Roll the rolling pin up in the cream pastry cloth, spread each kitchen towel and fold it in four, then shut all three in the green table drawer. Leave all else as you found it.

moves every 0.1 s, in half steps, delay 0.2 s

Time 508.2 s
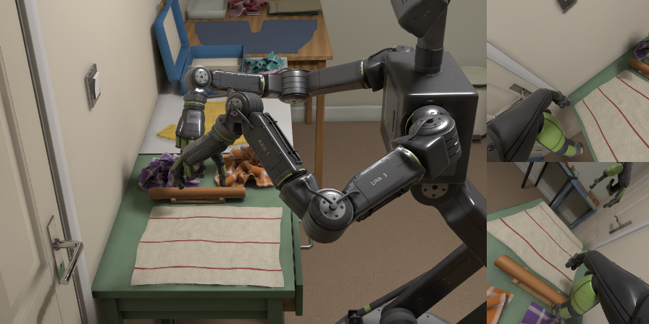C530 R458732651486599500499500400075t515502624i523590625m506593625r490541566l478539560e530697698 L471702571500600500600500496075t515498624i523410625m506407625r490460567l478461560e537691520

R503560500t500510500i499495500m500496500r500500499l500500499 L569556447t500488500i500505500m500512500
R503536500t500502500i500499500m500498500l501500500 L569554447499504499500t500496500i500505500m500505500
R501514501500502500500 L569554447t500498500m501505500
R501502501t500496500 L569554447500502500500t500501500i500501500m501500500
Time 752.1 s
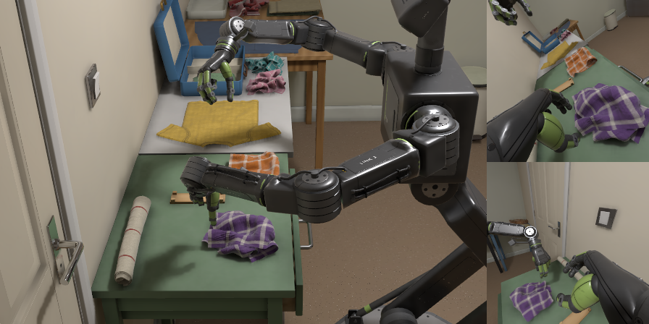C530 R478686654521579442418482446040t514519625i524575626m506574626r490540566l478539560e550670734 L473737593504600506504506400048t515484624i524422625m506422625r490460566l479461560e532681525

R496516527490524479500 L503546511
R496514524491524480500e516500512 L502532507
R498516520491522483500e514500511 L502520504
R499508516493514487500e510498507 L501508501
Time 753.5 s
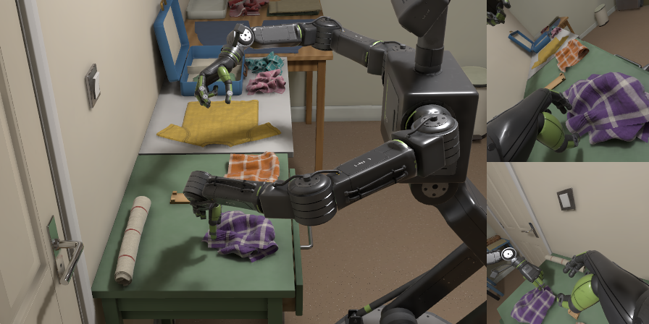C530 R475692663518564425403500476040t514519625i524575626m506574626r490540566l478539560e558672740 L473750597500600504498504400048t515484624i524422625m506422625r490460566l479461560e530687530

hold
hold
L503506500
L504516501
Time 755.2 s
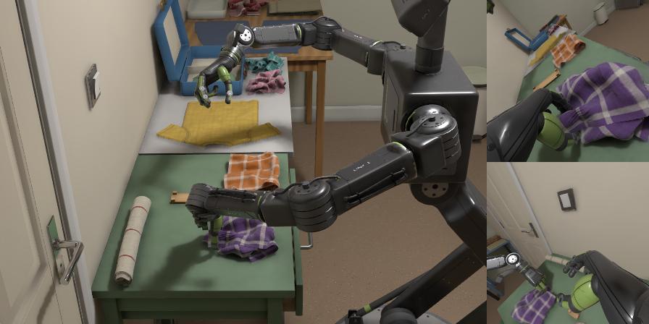C530 R475692663518564425403500476040t514519625i524575626m506574626r490540566l478539560e557672740 L474758597500600504498504400039t515480624i524426625m506426625r490460566l479461560e530692531

Lt500496500i500505500m500505500
Lt500496500i500505500m500505500
Lt500496500i500505500m500505500
Lt500496500i500505500m500505500
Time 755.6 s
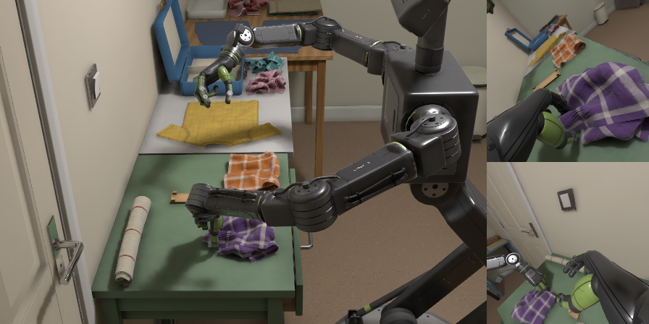C530 R475692663518564425403500476040t514519625i524575626m506574626r490540566l478539560e557672740 L474758597500600504498504400029t515476624i524432625m506433625r490460566l479461560e530692531

Lt500495500i500505500m500505500
Lt500495500i500505500m500505500
Lt500495500i500506500m500505500
Lt500495500i500506500m500505500
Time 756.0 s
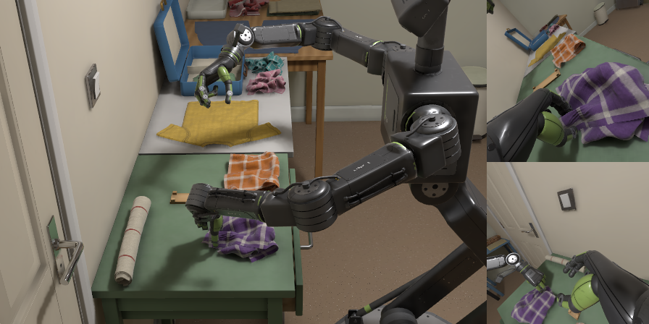C530 R475692663518564425403500476040t514519625i524575626m506574626r490540566l478539560e557672740 L474758597500600504498504400017t515471625i524439626m506439625r490460566l479461560e530692531

Lt499495500i500506500m500505500
Lt499495500i500506500m500505500
Lt500495500i500506500m500505500
Lt500495500i500507499m500505500
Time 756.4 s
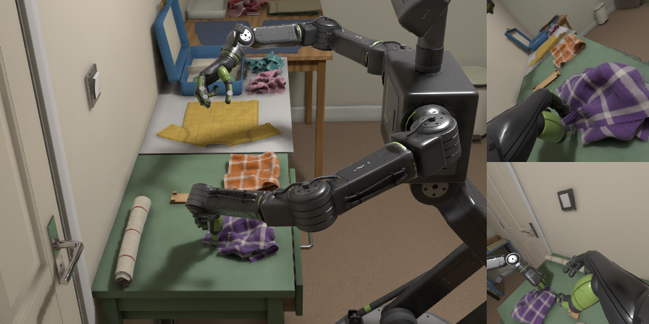C530 R475692663518564425403500476040t514519625i524575626m506574626r490540566l478539560e557672740 L474758597500600504498504400004t515465625i524446626m506445625r490460566l479461560e530692531

Lt500493499m500506499
Lt500494499i499504499m500502499
Lt501486496i497507498m499506497r500500499l500500498
Lt502479493i496511496m499509495r500500497l501500497
Lt502474490i496513495m499512494
Lr500500497l501499497
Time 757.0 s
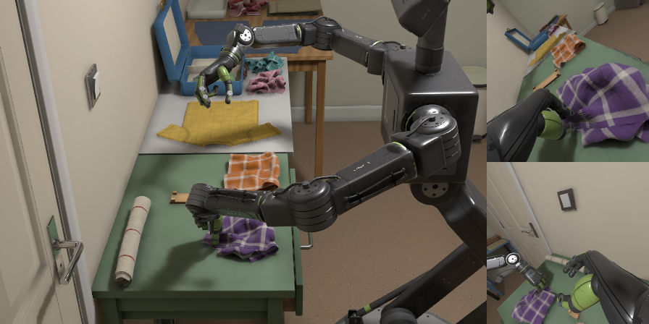C530 R475692663518564425403500476040t514519625i524575626m506574626r490540566l478539560e557672740 L474758597500600504498504400000t515464626i525450626m506448627r490460566l479461560e530692531

Lt502474490i495512495m498512493r500500497
L501490499r500500497l500500498
L501476499r500500497l500500498
L501460499t502473490l500500498
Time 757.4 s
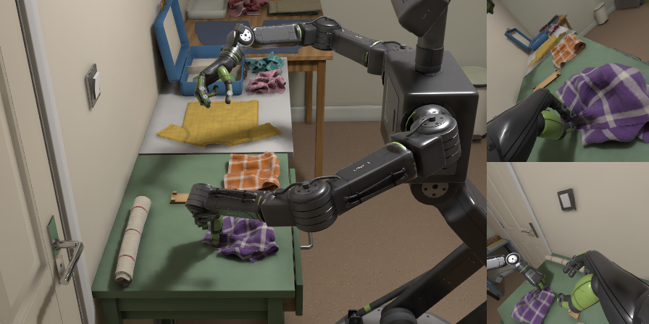C530 R475692663518564425403500476040t514519625i524575626m506574626r490540566l478539560e557672740 L474758597500600504498504400000t516464626i526452625m509449627r490460562l479460556e530692531

L501446499m496512494r500499497l500499498
L501442499l500499498e494464494
L504448498r500499498l500499498e497468494
L503464500m500513493r500499498
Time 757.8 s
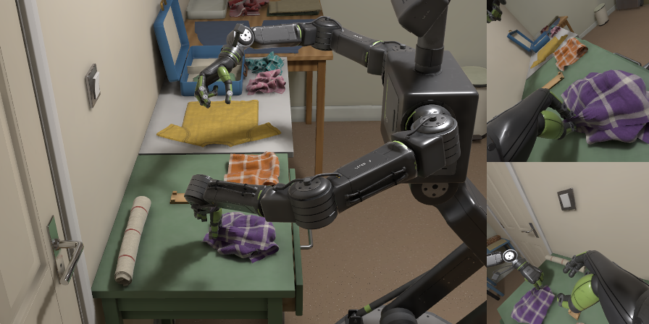C530 R475692663518564425403500476040t514519625i524575626m506574626r490540566l478539560e557672740 L473751597500600504498504400000t515464626i525451625m508448627r490460559l479460553e530688529

L501482499l500499499
Lr500499499
Lr500498499
hold
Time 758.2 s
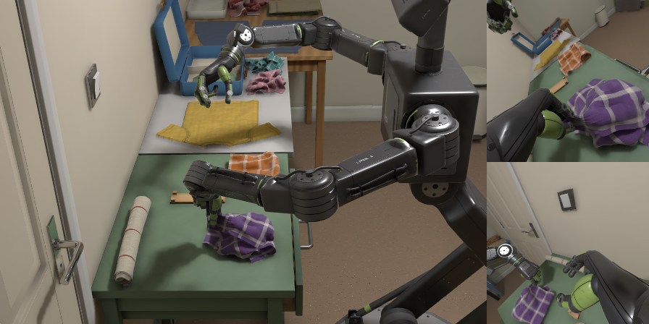C530 R475692663518564425403500476040t514519625i524575626m506574626r490540566l478539560e557672740 L474743597500600504498504400000t513464626i525452625m502450626r490458556l478459551e530683528

hold
Lt504475490m503509495
hold
hold
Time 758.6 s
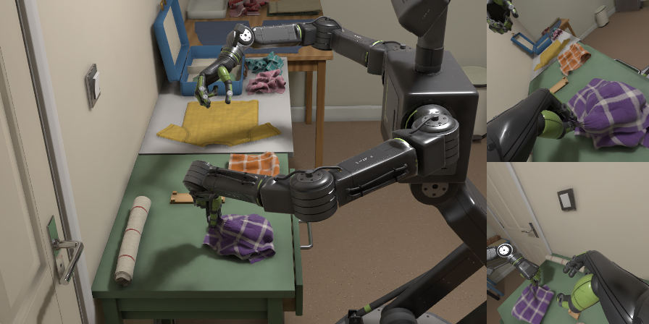C530 R475692663518564425403500476040t514519625i524575626m506574626r490540566l478539560e557672740 L474743597500600504498504400000t513462625i525452625m502452625r490457555l478458551e530683528

hold
L503492500
L503482500
L503468500500498500500
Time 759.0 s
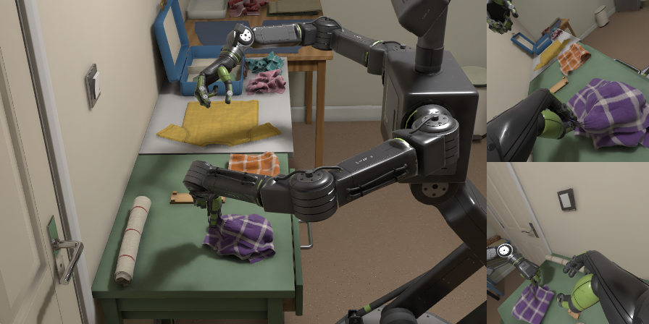C530 R475692663518564425403500476040t514519625i524575626m506574626r490540566l478539560e557672740 L474743597500600504498504400000t514462625i525452625m504451625r490457555l478458551e530683528

L504458501500496500500
L506446503499496501500
L506434503499496501500
L507420504500494500500e501458493
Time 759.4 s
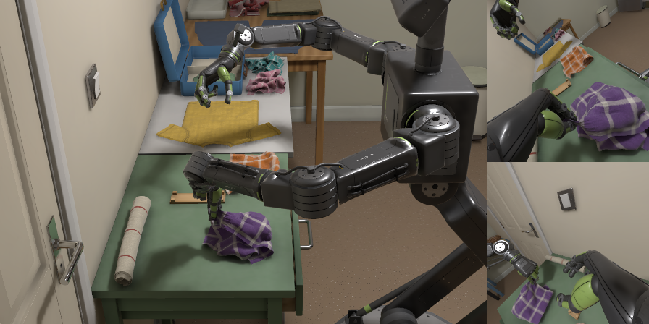C530 R475692663518564425403500476040t514519625i524575626m506574626r490540566l478539560e557672740 L474736597500600503500503400000t514462625i525452625m504451626r490457555l478458551e530681527

L510408507500492500500e501452496
L511398505500492500500e503448497
L513392507500492500500e504450498
L514390508501490499500e508446500
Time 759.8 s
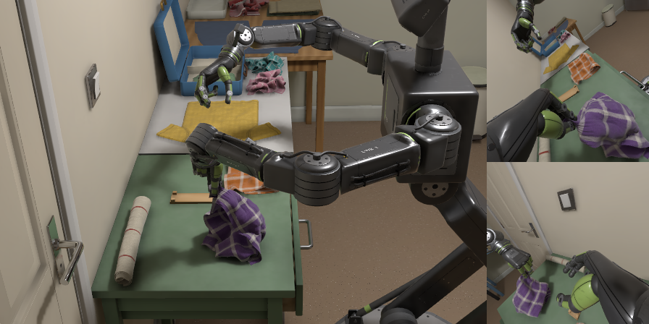C530 R475692663518564425403500476040t514519625i524575626m506574626r490540566l478539560e557672740 L475718598500600503505503400000t514462625i525452625m504451626r490457555l478458551e531672525

L514390511503490500500
L517392511503492500500
L517388514503492500500
L520392514501490499500e509442514
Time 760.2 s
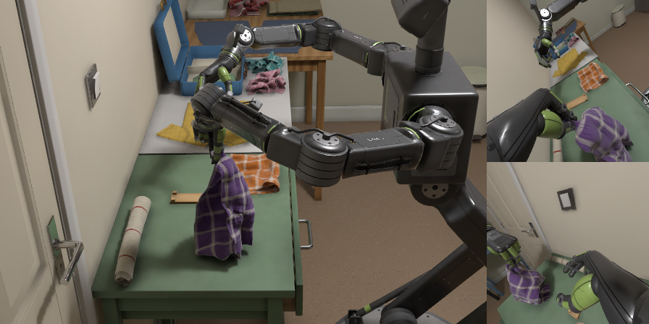C530 R475692663519564425403500476040t514519625i524575626m506574626r490540566l478539560e557673740 L478695600499600504512504401000t514462625i525452625m504451625r490457555l478458551e533660524

L522392515503490500500
L524392518501490501500
L527396521501490501500
L527402521503490500500e512450522
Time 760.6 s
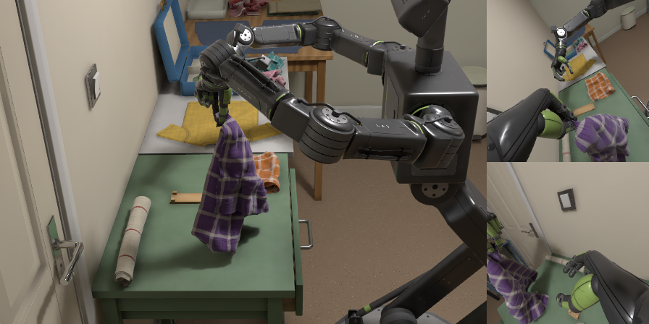C530 R475692663518564425403500476040t514519625i524575626m506574626r490540566l478539560e557672740 L482671604499600505519506402000t514462625i525452625m504451625r490457555l478458551e535649526

L527412521503490500500e515452522
L527424518503492500500
L524436515503492500500
L520448514501492501500
